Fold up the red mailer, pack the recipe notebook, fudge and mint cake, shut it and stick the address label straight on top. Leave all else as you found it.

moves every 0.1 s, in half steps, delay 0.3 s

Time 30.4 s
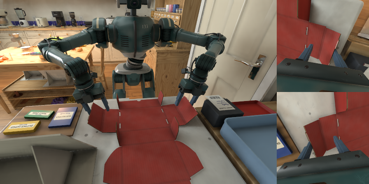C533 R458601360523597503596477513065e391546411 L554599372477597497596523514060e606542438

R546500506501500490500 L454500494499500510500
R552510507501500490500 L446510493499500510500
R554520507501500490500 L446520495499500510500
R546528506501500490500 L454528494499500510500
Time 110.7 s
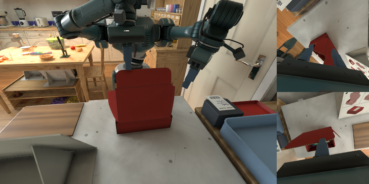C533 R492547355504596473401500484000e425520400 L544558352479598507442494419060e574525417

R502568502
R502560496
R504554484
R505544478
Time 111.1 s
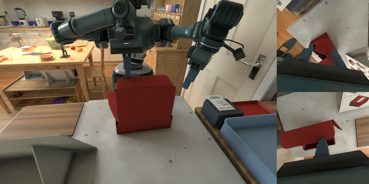C533 R491560361504597474401500484000e419526400 L544558351479598507442494419060e574525417

R500508498
R497466520
R498434518
R500422502
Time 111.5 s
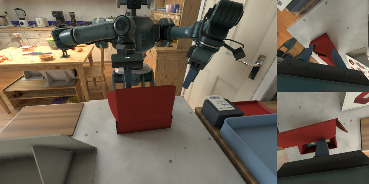C533 R491570359504597475401500484000e419531399 L544558351480598507442494419060e574525417

R502424488
R500432482500502500514
R487454476504514499500
R470474470507524495527
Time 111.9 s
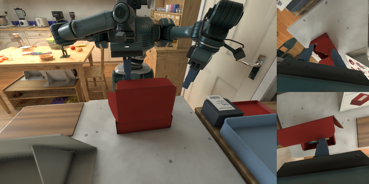C533 R491558361504597475401500484000e420526400 L544558351479598507442494419060e574525417

R462484469509530495500
R460488469509530495521e494486503
R466492469511530493500e496490503
R466496469513532494510e504494501
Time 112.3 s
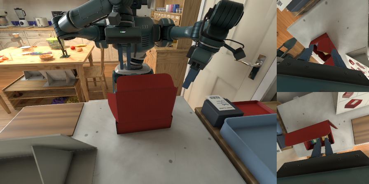C533 R488548356504597477400502493017e422520401 L544558351479598507442494419060e574525417

R467504474517532492500
R473510476519530492505
R477516477519528492500
R479518477519528490505
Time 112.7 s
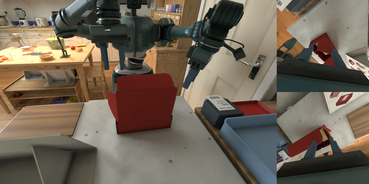C533 R480546349503599485402506517045e422518401 L544558351480598507442494419060e574525417

R478520479521528491500
R480524479521528491504
R480534479521528491500
R482548482519524492500
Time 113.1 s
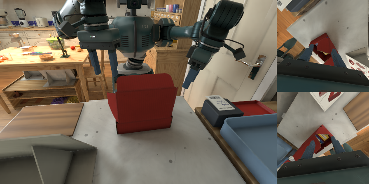C533 R474549344508600498408508539055e425520400 L544558351479598507442494419060e574525417

R488568486513516496500
R497578494
R498552498
R498518500
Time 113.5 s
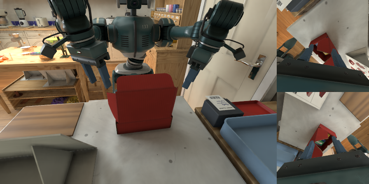C533 R470558340516598513420506559059e430525399 L544558351480598507442494419060e574525417

hold
hold
R526506501504500501500 L496522499502498500500
R550510502 L490542499504496501500
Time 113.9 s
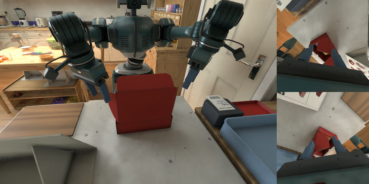C533 R469567339517598513420506560059e428529398 L544558351479598507442494419060e574525417

R549512512496500499500 L478544495504496501500
R529510522486500498500 L463532493
R517510528482500496500 L457520503494498497500
R520510531480500495500 L464514516486498496500
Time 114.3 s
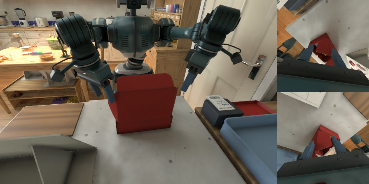C533 R475568340517597515420504560059e433529398 L543562351479597508444495418060e574527417

R527512526486500498500 L473512523480500497500
R530510520490500499500 L473512523480500497500
R520516519484500496500 L468512516486500498500
R507520523472500494500 L467512508490500499500
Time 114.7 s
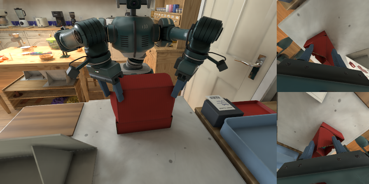C533 R480571345519598503421513559059e421533399 L535567352481598504445493417060e575531417

R499524526465500493500 L474516511482500498500
R498528528463500493500 L483520520472500496500
R496530528462500495500 L491524525466500496500
R497530524462500495500 L493524525462500495500
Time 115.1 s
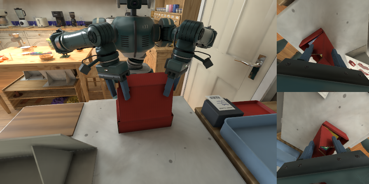C533 R484573349521597489421523557060e414536400 L529570355483598493444484418061e581533419

R495530522464500495500 L495524524460500495500
R495530522466500496512 L495526524462502495500
R492528519478498497500 L495526522463502493500
R484524516494498499519 L497526520465500493512
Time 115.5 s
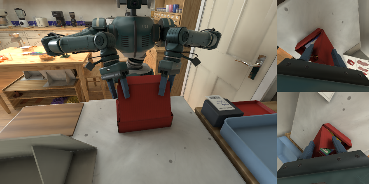C533 R484579355525589461423543547060e401540405 L526575360486594469444467424061e591536425

R478520515512500502500 L501524520478500497500
R476518517526500505509 L507520521494500501518
R476514515531500506500 L513518522512500504500
R476514515531500506500 L517516524526500503509
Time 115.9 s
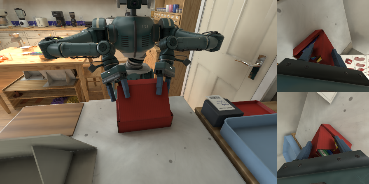C533 R482584360528580448424552539081e394545410 L526580365490582444441450437065e598540430

R483510510522500505500 L519512523532500504500
L517506522532498504500e507484505
R498500500 L518474518528488502500e499470496
L516438514526478499500
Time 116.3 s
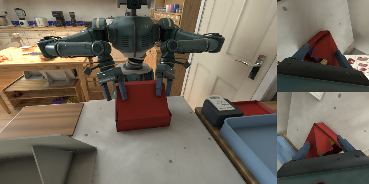C533 R477587363526590465423541548091e392544410 L528584370489585449442453434090e601541433

L504426513522472499500
L494438513523470497495
L480456514523470497500
L466470514523472497493
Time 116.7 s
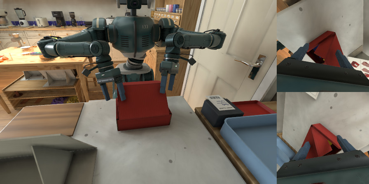C533 R476587363525591468422539550090e393544410 L532578374490594467449467421090e600536432

L452482516523472497500
L440492514521472497500
L427506505514480498500
L422520496
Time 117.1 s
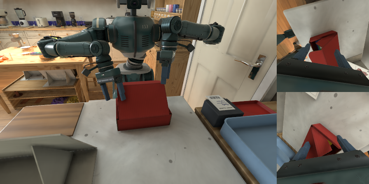C533 R476587363525591468422539550090e393544410 L528568377498598482468482407081e592529426

L446520495502498500500
hold
L500500500
hold
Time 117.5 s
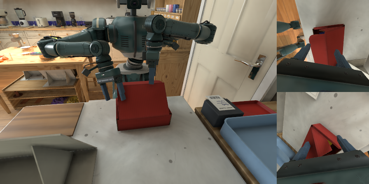C533 R476587363525591468422539550090e393544410 L513569379501600493481493402081e577528418

hold
hold
L496516499506500501500
R501500494 L490532501510502501500
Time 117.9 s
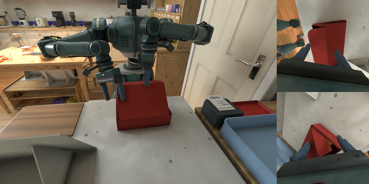C533 R476587363525591468422539550090e393544410 L510570379501600493482493402081e575528418

R507496463502494502500 L490536503512502502500
R513492433502486502503 L492530503510500501500
R520498436503476504500 L496522501502500500500
R522506454503470506497 L498514500494500499500
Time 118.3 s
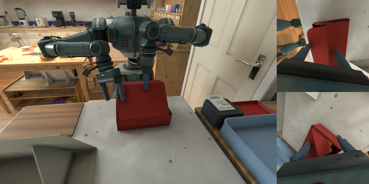C533 R476587362525592468422538549090e393544410 L509574379500600498481498402081e574530417

R524508469503466506500 L500508502490500499500
R523510475503466506493 L500508502490500499503
R525510477503466506500 L500508502490502499500
R525510477503466506500 L500508500490500499496
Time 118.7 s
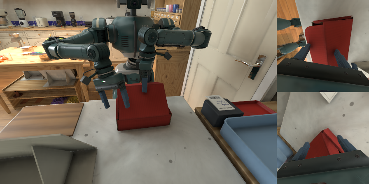C533 R480587350526593476413534535089e402543405 L508578379500600497481497402081e573533416

R523510475503466506500 L500508500490500499500
R523512475503466506500 L500508500490500499500
R527514475503466506500 L500508500490500497500
R533520478503468508503 L500508500492500497500
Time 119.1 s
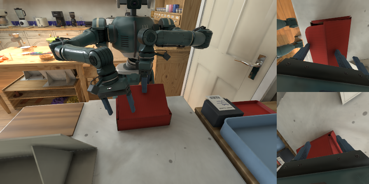C533 R486589345527595486405529512086e411544401 L508579379501599489481490402084e575533417

R550532488503474506500 L500506500490500499500
R566546500501482504496 L500508500490500499500
R570552517 L500508500490500499500
R559546526 L500508498490502499492
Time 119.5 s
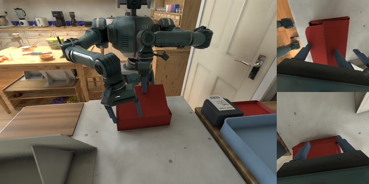C533 R492593340524597495403523489089e426543398 L508581379503598482481483403078e576533417

R534528518 L499510494482502498500
R511508507 L500512488476500497488
L500514486476500497500
L500518486478500495500
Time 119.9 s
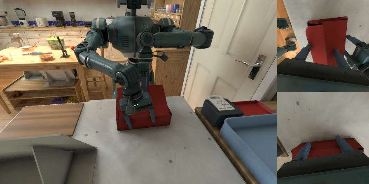C533 R506603344523597497404522484085e439547398 L508582379504596474480475405072e577533418

L499520490480500495500
L499522496484500498500
L500524502486500498500
L501524508490500499517e500506500
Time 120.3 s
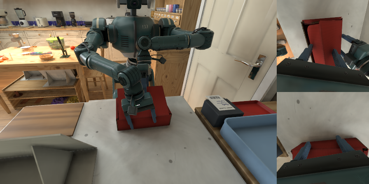C533 R506603344523597496404522484084e439548398 L508586376507590456479459411065e577534418

Re500502500 L502516514508500501500e504500502
R500500498 L503508521528500504528
R503494492 L503510525535500507500
R502482486 L501518526533500506512
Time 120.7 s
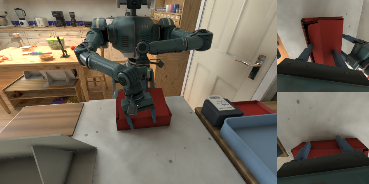C533 R506603344523597496404522484085e439548398 L508590377508587451479453414071e577535418

R494462487500498500500 L499530522528502504500
R483444492 L498534516522502503500
R468436496 L498532512516500502500
R456436498 L499524506512500502500
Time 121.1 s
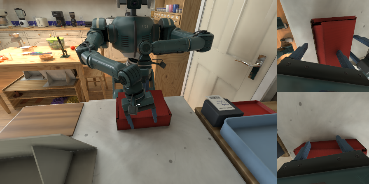C533 R507601342523597497404522484084e441547398 L508592382504596472481473406097e579537418

R450448500 L499518504508500499500
R455464502 L500512500
R471482502
hold
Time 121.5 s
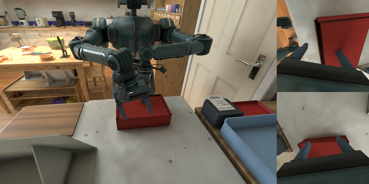C533 R498586342523597496404522483084e433540398 L508598384502598482481483403096e578541418

hold
hold
hold
hold
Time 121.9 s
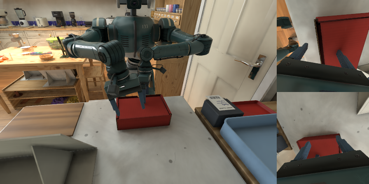C533 R494584342523597497404522483084e429539398 L508598384502598481481482404096e578541418

R500502498
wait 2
L504472502504500499489
L511434505502502500478
L533420506489504505500
R498498502500500500485 L560434508479506509485
R493500509501500504500 L574458503470508512500
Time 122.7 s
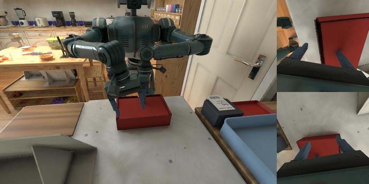C533 R494584342523597497404522483084e429539398 L509594384502598482481483403088e579538419

R486500516501502508475 L576476502468508512493e600500573
R481500520501502510500 L576484504468508514500e598506587
R481500522501500510479 L576484506468508514493e592510599
R483500522503500510500e486490500 L578486506466508514500
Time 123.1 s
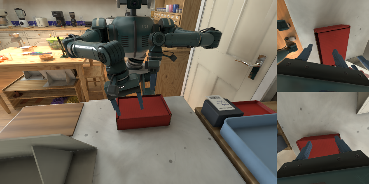C533 R493584343522598497404521483072e429539398 L520582385496595468478468408068e593535427

R481498520503500510481e486488502 L578484504466510514494
R481498522503500510500e486492502 L578484506468510514500
R483498522503500510481e488494502 L576482506468508514493
R483500520501500510500 L576482506466508514500
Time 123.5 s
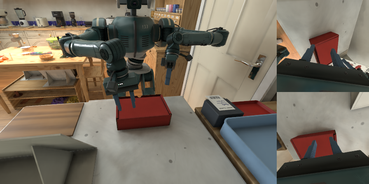C533 R490584347515599498402514484042e425538398 L536578386484583446477444421054e614537448

R481500522501500510480 L578482506466508514494
R481498522503500510500 L578482508468508514500
R483498520503500510500 L574482507468508512493
R491500511 L558486505474508511500
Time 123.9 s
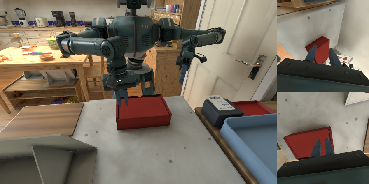C533 R486583352507600499401507484014e422536399 L553574387472564429479424439041e625539477

R496500503 L540490503483506508500
L530490502485504506500
L530492504487504504500
L532492504487504504494e497500526
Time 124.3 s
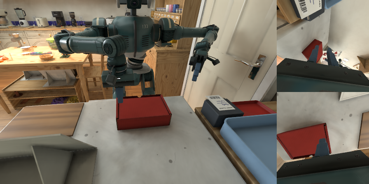C533 R482583356500600500401500484000e420535399 L569571389462544419483410459028e625537499

L530496504489502505500e497508524
L530500502490502503500
L528502504490502503500
L528502504490502503500
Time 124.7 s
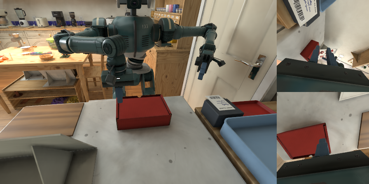C533 R482583356500600500401500484000e420535399 L577569390458533416487406469022e624537507

L526502503492504503500
L526502503492504503500
L534510504491502505500e494522515
R500500500500500502500 L553536509494502503500
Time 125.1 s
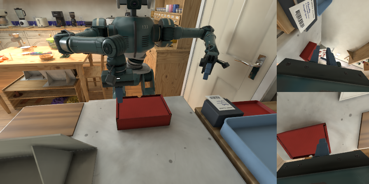C533 R482583356500600500401500484000e420535399 L582569391457527414488404475022e623541510

L567562511
L555576509498500500500e499518496
L535578507e504504482
L516566504e507496477
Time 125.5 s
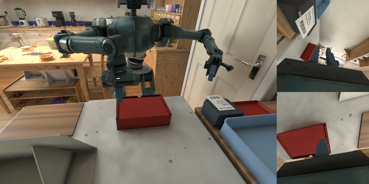C533 R482583356500600500401500484000e421535399 L593575392454521414490402481022e621548513

L506546501500500500500e509486475
L502524500e506488483
R500500500 L500508500e503494494
hold
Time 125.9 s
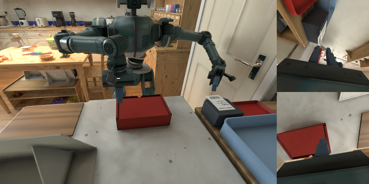C533 R482583356500600500401500484000e421535399 L599590393454520413491402482022e623548509

hold
hold
hold
R502500502
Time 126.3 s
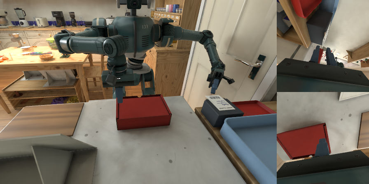C533 R482583356500600500401500484000e421535399 L599592393454521414491402482022e623547508

hold
hold
L489504476
L478510455
L478514455
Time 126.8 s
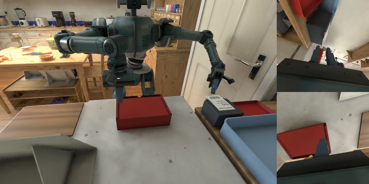C533 R482583356500600500401500484000e421535399 L599592393454521414491402482022e623547508

L484512468500498500500
L492504483
L497500494
hold
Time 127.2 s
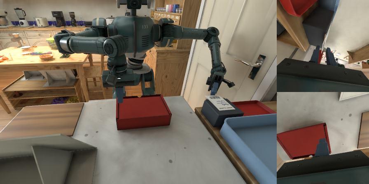C533 R482583356500600500401500484000e421535399 L595594385454521414491402482022e625541496

L500500500500500500478
hold
hold
hold
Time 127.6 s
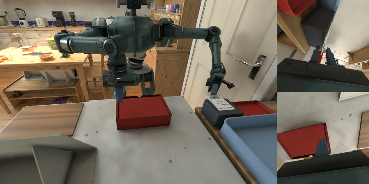C533 R482583356500600500401500484000e421535399 L595594384455521413491402482020e626539493

hold
hold
hold
L500498500
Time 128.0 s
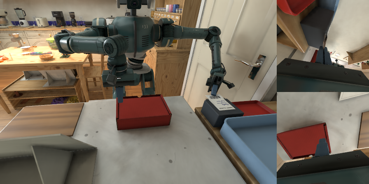C533 R482583356500600500401500484000e421535399 L595593384455519413492402482002e626539493

L500488500
L500466500
L498442500e499508540
L498428500
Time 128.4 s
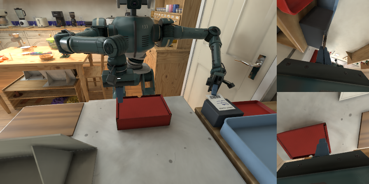C533 R482583356500600500401500484000e421535399 L595592384454519413492402482000e626539493

L500430500
L502456500500500498500
L502484500
hold
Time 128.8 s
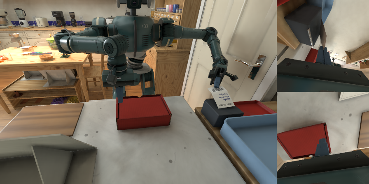C533 R482583356500600500401500484000e421535399 L595578384455520413491402482000e625541502

L500500500
L492498499
L461492489
L434486479500500502500
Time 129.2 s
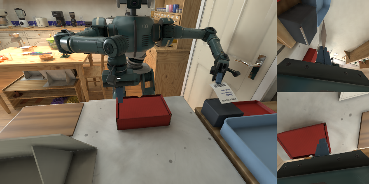C533 R482583356500600500401500484000e421535399 L595576384455521413490402482000e624541503

L436490482
L453496492
L462498497
L462498497498500502500
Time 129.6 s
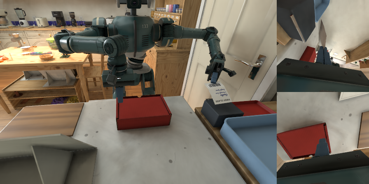C533 R482583356500600500401500484000e421535399 L585574381455520413491402482000e625540500

L462498495
L464500495
L462502497500500502500
L462502497
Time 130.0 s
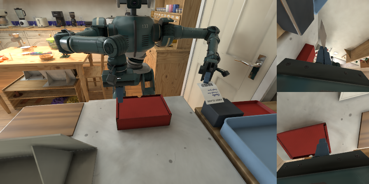C533 R482583356500600500401500484000e421535399 L576573380455519413492402483000e626538495

L464500497
L464500497
L464502497500500502500
L444502495
